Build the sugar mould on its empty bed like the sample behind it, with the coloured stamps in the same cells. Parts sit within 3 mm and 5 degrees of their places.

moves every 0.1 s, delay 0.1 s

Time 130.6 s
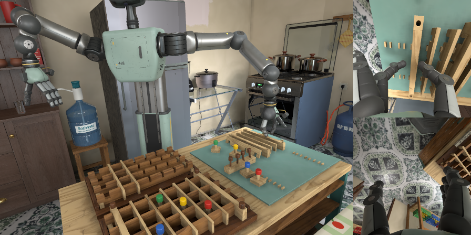C519 R351549474500600500597500476126t500425645i523574647m500574647r477574647e316458536 L613618514505600501414505449025t500522645i523400631m500479647r477398629e583500566

hold
L497499501
hold
L499499501
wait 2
Re500501499 L494505509e500493498
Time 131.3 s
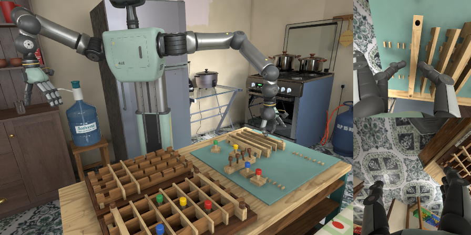C519 R351549474500600500597500476126t500425645i523574647m500574647r477574647e316458536 L613618514505600501414505449025t500522645i523400631m500479647r477398629e583500566

L489511518e500487498
L488511518e500486497
L492507512e501490493
L496504507e501494494
L498503504e501496494
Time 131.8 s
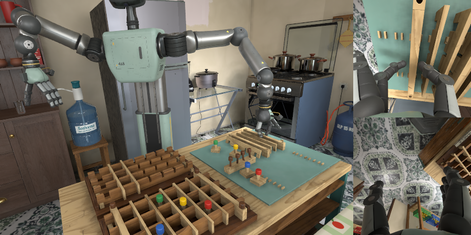C519 R351549474500600500597500476126t500425645i523574647m500574647r477574647e316458537 L609623520505600501414505449025t500522645i523400631m500479647r477398629e583495564

hold
hold
hold
hold
Lt500497500i500498498m500504500
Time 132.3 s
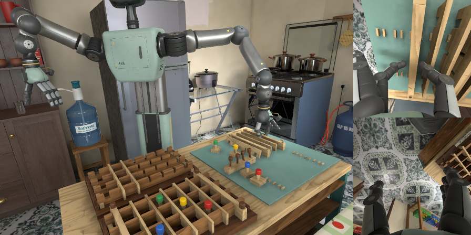C519 R351549474500600500597500476126t500425645i523574647m500574647r477574647e316458536 L608624521505600501414505448025t500522645i523400631m500479647r477398629e583493563

Lt500496500m500505500
Lt500496500m500505500
Lt500495500m500505500
Lt500501500m500505500
Lt500501500m500505500
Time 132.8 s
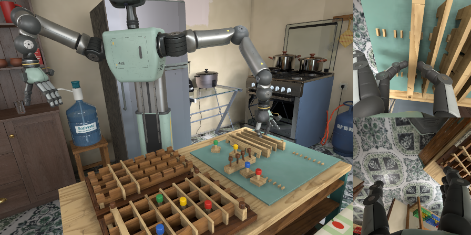C519 R351549474500600500597500476126t500425645i523574647m500574647r477574647e316458536 L608624521505600501414505448017t500519645i523400632m500484647r477398629e583493563

Lt500497499m500505498
Lt500489496i500500499m500513494r500503502
Lt500483494i500503502m500520490r500506505
Lt500482493i500506504m500521489r500507505
L499495501i500505504m500522489r500506505
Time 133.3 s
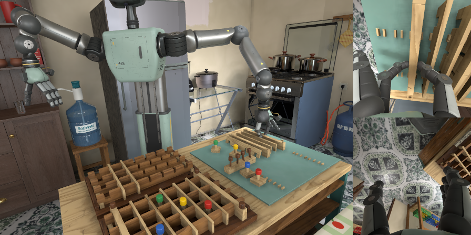C519 R351549474500600500597500476126t500425645i523574647m500574647r477574647e316458536 L608624521505600501414505448013t500518645i523403634m500487646r477401632e583493563

L499489501i500503502r500506505e500490496
L499478502i500501501r500507504e498476497
L498466501r500507504e496472501
L492458498i500502501r500505504e493473511
L483456493i500501501r500507504e492477515
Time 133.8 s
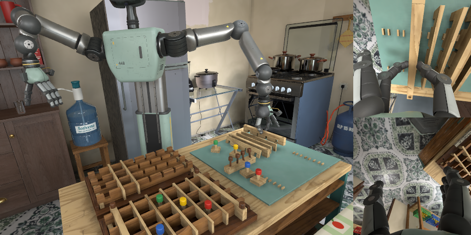C519 R351549474500600500597500476126t500425645i523574647m500574647r477574647e316458536 L608615521505600501414505449012t500517645i523410639m500487646r477411639e582485563

L471465488e494485510
L460479482i500502501r500504502e498494500
L453491479501500500500i500501501r500504502e502501493
L453497478r500504502e505507487
L451499476i500502501
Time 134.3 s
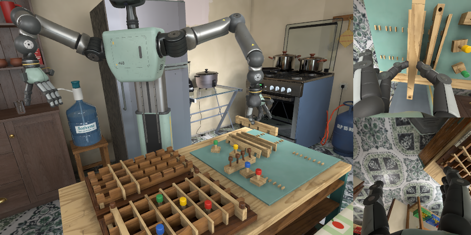C519 R351549474500600500597500476126t500425645i523574647m500574647r477574647e316458536 L591600514506600502414506449012t500517645i523413641m500487646r477417643e580478567

L452499478i500501500r500503501
L451499479
L451499478i500502501r500502500
L451499478i500504502e505521464
L450499477e504524460
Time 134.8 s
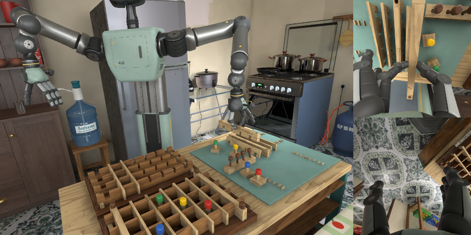C519 R351549474500600500597500476126t500425645i523574647m500574647r477574647e316458536 L565600501505600502415506448012t500517645i523414641m500487646r477422645e584484554

L452499478500500500500e501524455
L451499478i500503502e498525451
L450500478500501499500
L450499477
L450499477500500500500i500501500
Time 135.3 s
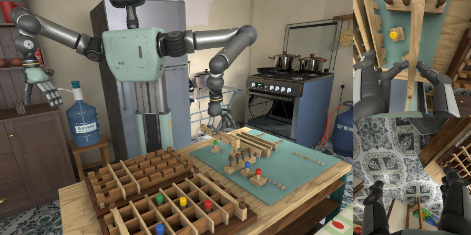C519 R351549474500600500597500476126t500425645i523574647m500574647r477574647e316458536 L539600488506600503414507449012t500517645i523418644m500487646r477423645e584497529

L452499478i500499499
L450499478e472520443
L451499479i500501500e466510443
L451498477500500499500e461501442
L451499478e456496445
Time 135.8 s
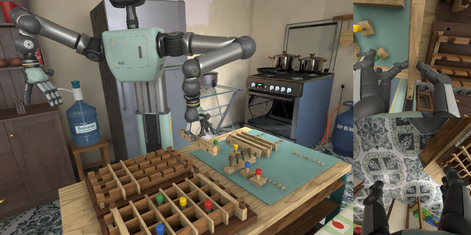C519 R351549474500600500597500476126t500425645i523574647m500574647r477574647e316458537 L512600476506600503414507449012t500517645i523419644m500487646r477423645e571508499

L451499478i500502501e455490451
L452499479e453485457
L451498478e447478458
L451498478e446475465
Re502499497 L451498477e445481471
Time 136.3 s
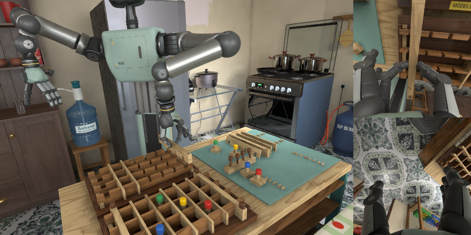C519 R351549474500600500597500476126t500425645i523574647m500574647r477574647e316458537 L485600463507600504414509449012t500517645i523422645m500487646r477423645e546502473

L452499478e445484477
L453499479500500500500e444490482
L452498478e446495486
L451499478
L452498478
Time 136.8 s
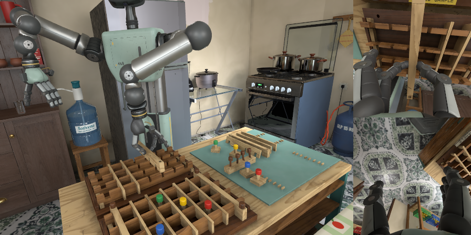C519 R351549474500600500597500476126t500425645i523574647m500574647r477574647e316458537 L459600451508600505414509449012t500517645i523422645m500487646r477423645e516494461

L453499478
L453499478
L453501478500500500500
L454503478
L459507480
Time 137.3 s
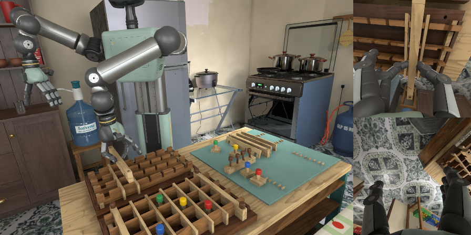C519 R350549474500600500597500476126t500425645i523574647m500574647r477574647e316458537 L432600438508600506414510449012t500517645i523422645m500487646r477423645e488497459

L467511484499500500500
L478512490
L491511495
L499508498
hold
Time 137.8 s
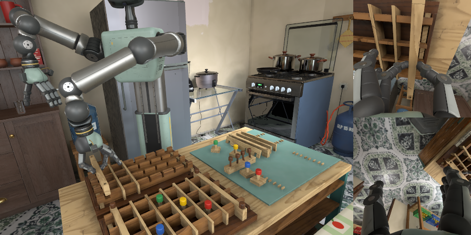C519 R350549474500600500597500476126t500425645i523574647m500574647r477574647e316458537 L416606430509599506414511449012t500517645i523422645m500487646r477423645e466504465

hold
hold
hold
hold
hold
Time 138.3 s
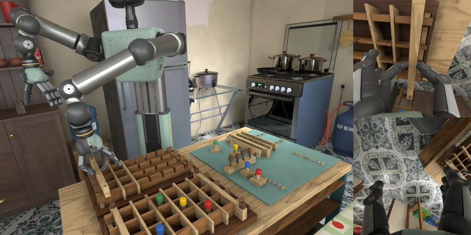C519 R350549474500600500597500476126t500425645i523574647m500574647r477574647e316458537 L416608430508599505414510449012t500517645i523422645m500487646r477423645e466505465

L504499502
L505499502
hold
hold
L501498501
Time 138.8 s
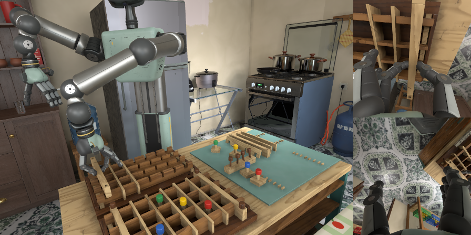C519 R350549474500600500597500476126t500425645i523574647m500574647r477574647e316458537 L417608430508600505414510449012t500517645i523422645m500487646r477423645e467504465

hold
L502500501
L503502502500500501500
L503504502
L502505501
L501505501
L501504502
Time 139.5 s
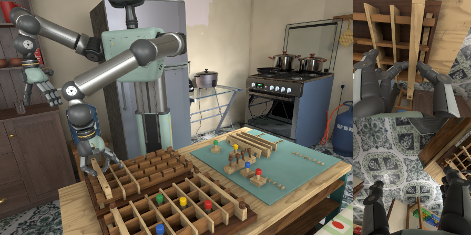C519 R350549474500600500597500476126t500425645i523574647m500574647r477574647e316458537 L417609430508600505414509449012t500517645i523422645m500487646r477423645e467506465

L501504502
L502504501
L502504501
L502505501
L501505502
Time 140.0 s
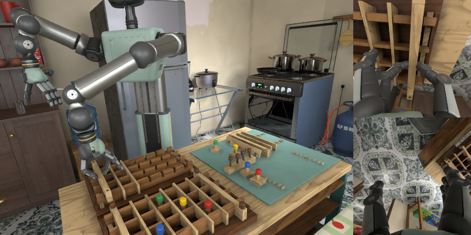C519 R350549474500600500597500476126t500425645i523574647m500574647r477574647e316458537 L417612430508600505414509449012t500517645i523422645m500487646r477423645e466508465

L501504502
L502504501
L502505501
L502504501
L502504501
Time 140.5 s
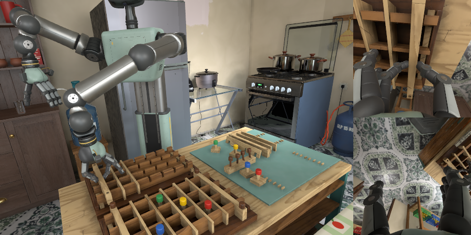C519 R350549474500600500597500476126t500425645i523574647m500574647r477574647e316458537 L417616430508600505414509449012t500517645i523422645m500487646r477423645e465510466

L502505501
L502505502
L501504502
L501504501
hold
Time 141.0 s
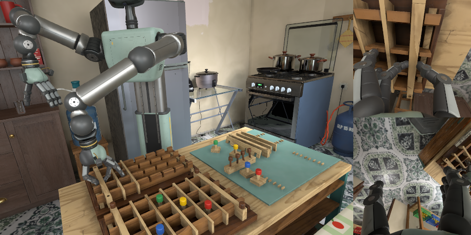C519 R350549474500600500597500476126t500425645i523574647m500574647r477574647e316458537 L417619430508600505414509449012t500517645i523422645m500487646r477423645e464512466

hold
hold
Lt500488495m500517492
L502500501t500496499i500501500m500506498
L502498502t500501500i500501500m500499500
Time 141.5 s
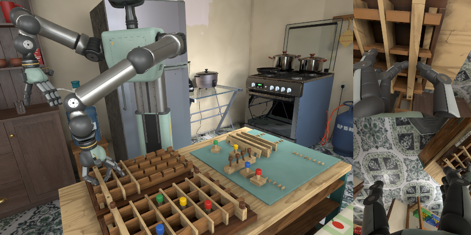C519 R350549474500600500597500476126t500425645i523574647m500574647r477574647e316458537 L417619430508599506414510449012t500517645i523421645m500487646r477422644e463513467

L502496501i500500501
L502491501t500501500i500499500
L503485501t500501500m500500499
L509476503t500503500i500498498m500497500r500497499
L518471507i500489494m500495500r500489495
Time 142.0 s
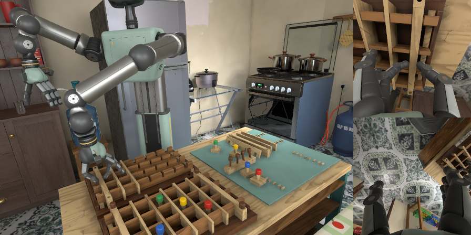C519 R350549474500600500597500476126t500425645i523574647m500574647r477574647e316458537 L418615430508600505414509449016t500519645i523421645m500486646r477422644e466510466

L532477514t500502500i500484490r500482490
L544489519r500486491
L551495522i500488491r500487491
Re501501497 L551499523i500491493r500491493e550491495
L551500523i500493494r500492494e549492499
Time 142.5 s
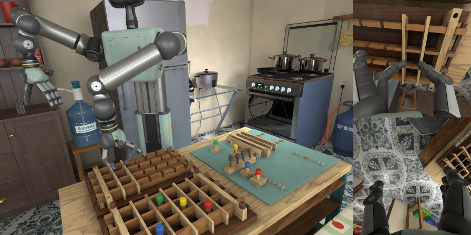C519 R351549474500600500597500476126t500425645i523574647m500574647r477574647e316458537 L438607439507600505414509449023t500521645i523404634m500481646r477404634e491501459

L551499523500500499500
L552499523i500498498
L553500523
L551500522
L552500523i500499500
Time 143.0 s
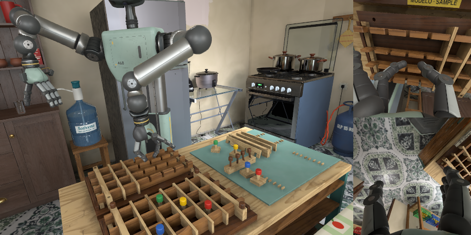C519 R351549474500600500597500476126t500425645i523574647m500574647r477574647e316458537 L466607451508600504414509449023t500521645i523398629m500481646r477398629e519497461

L552500523
L552499523
L550499522
L550499523e543497529
L551500523501500499500
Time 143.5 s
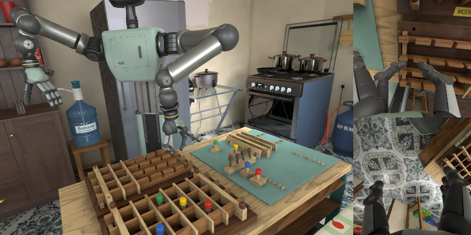C519 R351549474500600500597500476126t500425645i523574647m500574647r477574647e316458537 L494607463508600504414509449023t500521645i523397629m500481646r477398629e547497473

L551499523
L551499523
L551500524
L550499523
L550499523
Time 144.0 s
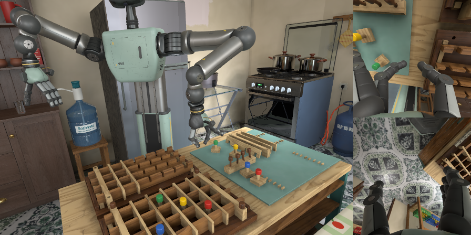C519 R351549474500600500597500476126t500425645i523574647m500574647r477574647e316458537 L522607474508600504414509449023t500521645i523397629m500481646r477398629e570499497

L552500525
L551500524e521509561
L550499524e514502556
L551499524e509495552
L552499524
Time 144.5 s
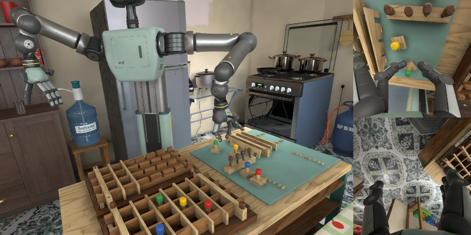C519 R351549474500600500597500476126t500425645i523574647m500574647r477574647e316458536 L550607487508600504415509449023t500521645i523397629m500481646r477398629e584503531

L550498522
L550499523500499499500
L549499523
L550499524e496496534
L549500523e496498529
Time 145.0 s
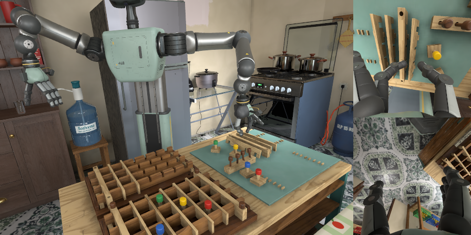C519 R351549474500600500597500476126t500425645i523574647m500574647r477574647e316458536 L578607499509600504415510448023t500521645i523397629m500481646r477398629e585500557

L548505524e497498520
L546510523e498499513
L537517518e500502504
Re500501500 L525521513e501505496
L513519507e501505494
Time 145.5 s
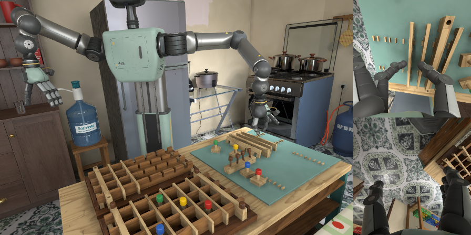C519 R351549474500600500597500476126t500425645i523574647m500574647r477574647e316458536 L601613509509600504415510448023t500521645i523397629m500481646r477398629e583499566

Re500501500 L504513503e501504494
Le501503496
L499500502
L499499501500500500500
hold
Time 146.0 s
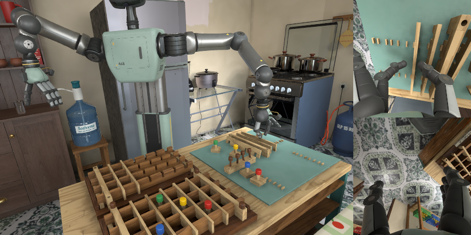C519 R351549474500600500597500476126t500425645i523574647m500574647r477574647e316459537 L604618510509599504415510448023t500521645i523397629m500481646r477398629e583501565

L499500501t500498500m500501500
L497501504t500499500
L495503506t500495499i500501501m500507498r500501501
L494506510t500499500i500500499m500501500r500499500
L493507511t500499500m500501500
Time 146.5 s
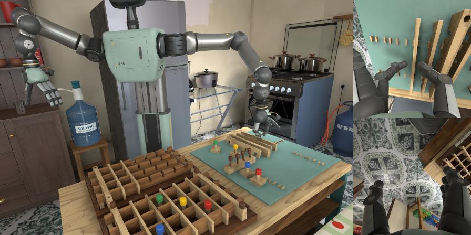C519 R351549474500600500597500476126t500425645i523574647m500574647r477574647e316459537 L602619512509599504415510448018t500519645i523398629m500484646r477398629e583501565

L493507511t500494498i500501501m500508498r500502502
L494507509t500499500i500498498m500500501r500501500
L497506506t500497499m500503499e499504503
L498503503t500501501i500497497m500497501r500498498
Li500496497m500498501r500496496
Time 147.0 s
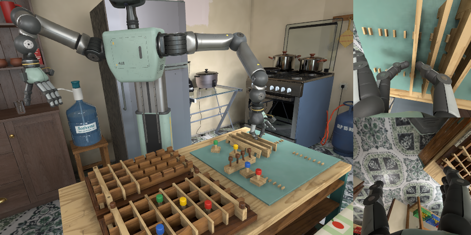C519 R351549474500600500597500476126t500425645i523574647m500574647r477574647e316458536 L600623516509599504415510448012t500516644i523400632m500487646r477401632e583502567

L499500501r500496496
Li500497497
Li500499499r500496496
Lr500496496
Lr500496496
L499499501
L497499501
hold
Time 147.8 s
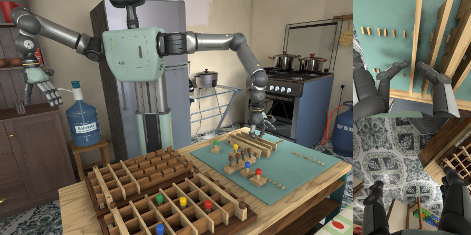C519 R351549474500600500597500476126t500425645i523574647m500574647r477574647e316458536 L600624516509599504415510448015t500517645i523397629m500485647r477401632e583502567

Lr500496496
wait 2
Lt500497500m500503500r500496496
Lt500495500m500505500
Lt500495500m500505500
Lt500495500m500506500r500496496
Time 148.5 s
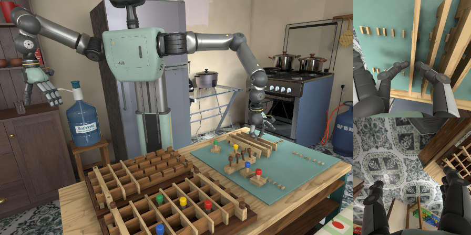C519 R351549474500600500597500476126t500425645i523574647m500574647r477574647e316458536 L599624516509599504415510448010t500515645i523397629m500487647r477402633e583502567

Lt500495500m500506500
Lt500499500m500501500
Lt500495498i500502502m500509496r500497497
Lt500489495i500506505m500518491r500499500
Lt500484492m500524486r500503502
Li500506505m500523487r500505504
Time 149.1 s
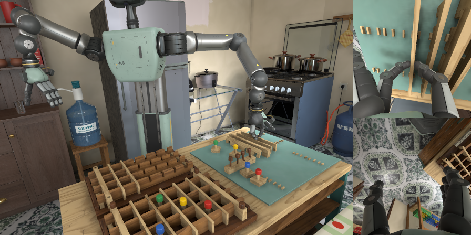C519 R351549474500600500597500476126t500425645i523574647m500574647r477574647e316458536 L599624516509599504415510448003t500512645i523399630m500491647r477402634e583502567

L499496501t500484492i500506505m500523487r500506505
L499490502i500506505m500523488r500507505
L498480502i500507505
L497466501e497490513
L493457498r500504502e495488514
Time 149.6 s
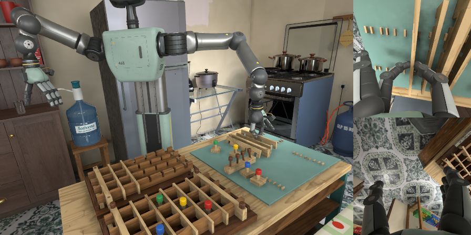C519 R351549474500600500597500476126t500425645i523574647m500574647r477574647e316458536 L599620516509599504415510448002t500511645i523408638m500491646r477410639e582500569

L482456494i500503502r500504502e496488511
L470464489i500504502r500504502e499488500
L460479483r500505503e504486484
L451491478e507493474
L449497476i500504502r500504502e508498466
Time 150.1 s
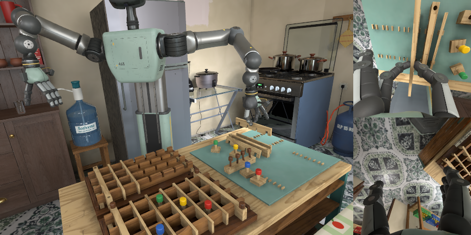C519 R351549474500600500597500476126t500425645i523574647m500574647r477574647e316459536 L587601511510599504415510448002t500511644i523414642m500491646r477416642e581493572

L449499478i500505502r500502501e508499461
L448499479
L449500479i500504502r500501500
L448500478i500503501e503517451
L448499478e499518446
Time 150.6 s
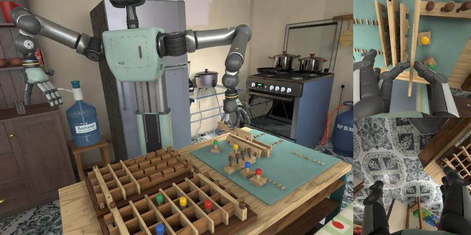C519 R351549474500600500597500476126t500425645i523574647m500574647r477574647e316458536 L559600499509599505415510448002t500511644i523420644m500491646r477419644e585494551

L449498478i500502501r500502501
L448499478
L448499479
L448499479500501500500
L449499479
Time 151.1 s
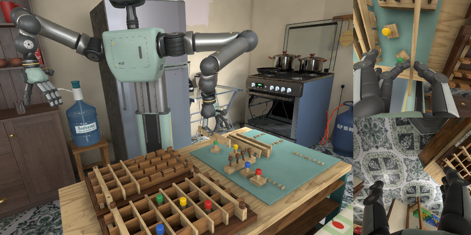C519 R351549474500600500597500476126t500425645i523574647m500574647r477574647e316458536 L531600486509599505415510448002t500511644i523422645m500491646r477422645e581502520

L448499478500500501500e465505438
L449499479e460496441
L449499478e455488443
L448499479e450483446
Re501500498 L449498478e446478452
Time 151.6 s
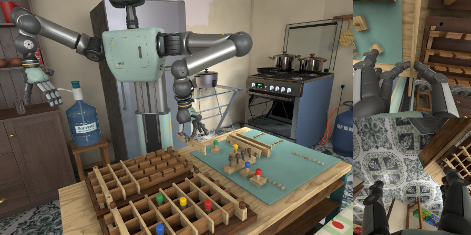C519 R351549474500600500597500476126t500425645i523574647m500574647r477574647e316458537 L504600475509599506415510449002t500511644i523422645m500491646r477422645e562503487

L450499478e444479460
L449499478
L448499478
L448501479
L449502478e445493481
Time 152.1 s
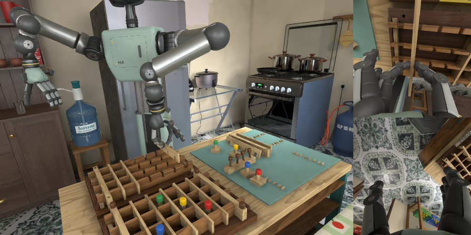C519 R351549474500600500597500476126t500425645i523574647m500574647r477574647e316458536 L476600462509599506415511449002t500511644i523422645m500491646r477422645e534496466

L455505480e448492486
L463509483
L474514489
L486513495
L496510498
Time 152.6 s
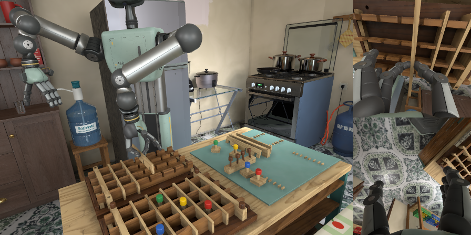C519 R350549474500600500597500476126t500425645i523574647m500574647r477574647e316458537 L453605452509599507415511449002t500511644i523422645m500491646r477422645e509496459

hold
hold
hold
hold
hold
hold
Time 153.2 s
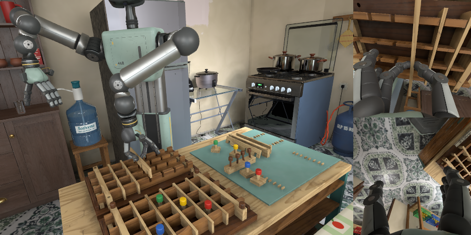C519 R350549474500600500597500476126t500425645i523574647m500574647r477574647e316458537 L452607451508599506414510449002t500511644i523422645m500491646r477422645e508498459

L502499501
hold
L502500501
hold
L501499501
hold
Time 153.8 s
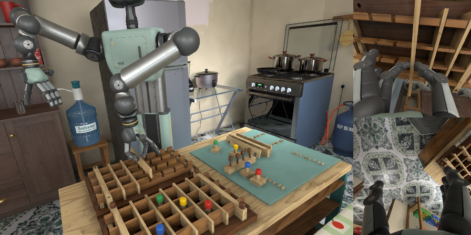C519 R351549474500600500597500476126t500425645i523574647m500574647r477574647e316458537 L452607451508599506414510449002t500511644i523422645m500491646r477422645e508498459

L501501501
L502503501
L502505501
L501505501
L500505502
L501505502
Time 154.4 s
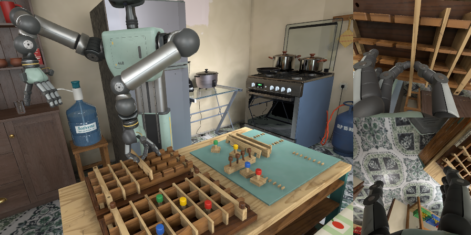C519 R351549474500600500597500476126t500425645i523574647m500574647r477574647e316458537 L452609451508599506414510449002t500511644i523422645m500491646r477422645e508499459

L501505501499500500500
L501505501
L501505501
L501505501
L501505501
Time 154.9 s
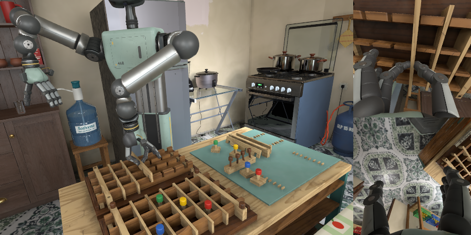C519 R351549474500600500597500476126t500425645i523574647m500574647r477574647e316458537 L452613451508599505414510449002t500511644i523422645m500491646r477422645e507501459

L501505501
L500504501
L500504501
L501505501
L501505501
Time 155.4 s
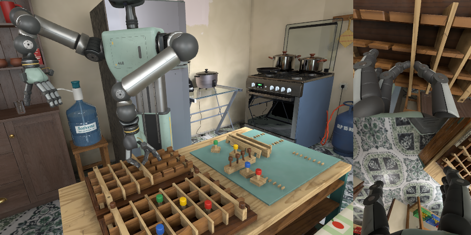C519 R351549474500600500597500476126t500425645i523574647m500574647r477574647e316458537 L452616451508599505415510449002t500511644i523422645m500491646r477422645e507503459

L501505501
L501505501
L501505501
L501504501
L501503501
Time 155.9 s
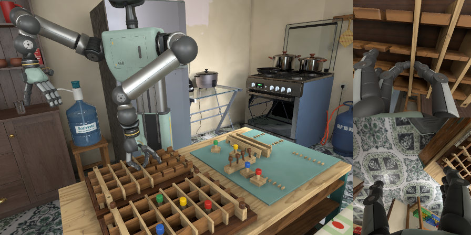C519 R351549474500600500597500476126t500425645i523574647m500574647r477574647e316458537 L452619451508599505415510449002t500511644i523422645m500491646r477422645e506505459

L501502501
hold
hold
Lt500489495m500517492
L502500501t500497499i500501500m500505498r500501500
L502499501t500501500i500501500m500499500r500501500
